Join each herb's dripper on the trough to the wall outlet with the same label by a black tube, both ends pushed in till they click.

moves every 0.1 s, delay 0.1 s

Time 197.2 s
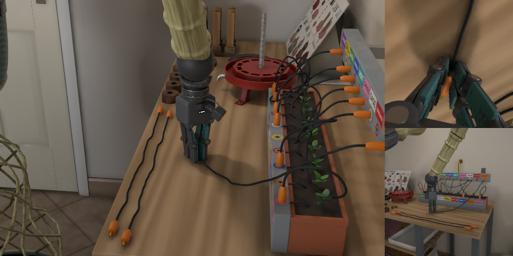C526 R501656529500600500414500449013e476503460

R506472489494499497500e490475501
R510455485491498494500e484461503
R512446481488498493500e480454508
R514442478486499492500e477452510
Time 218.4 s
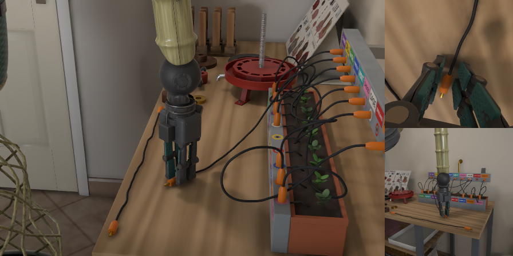C526 R492655503500600499568500427024e472478503

R500502500
hold
hold
R500502500500500501490
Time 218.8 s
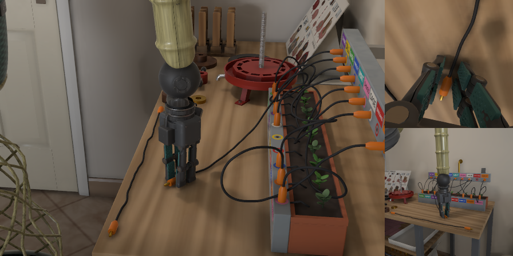C526 R492656503500600500568500427024e472479502

R500502500500500501490
R500502501500500500479
hold
hold
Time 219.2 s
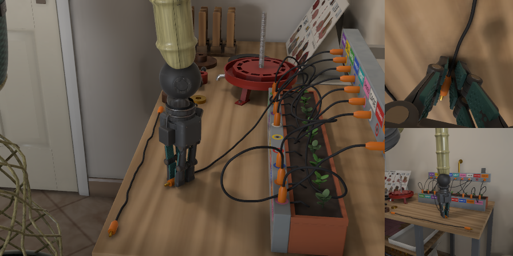C526 R492656503500600500568500426014e472479502

hold
hold
hold
R504486502502502498500
R510470504505503494500
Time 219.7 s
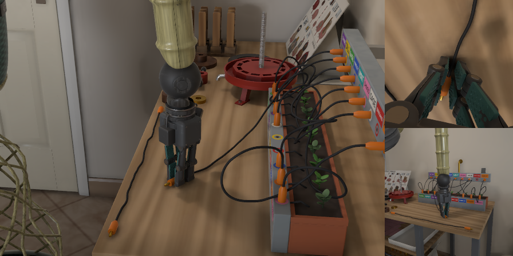C526 R492656503500600500568500426013e472479502

R515453504508504490500
R518443505510506487500
R522439506510507485500
R525441507510508482500
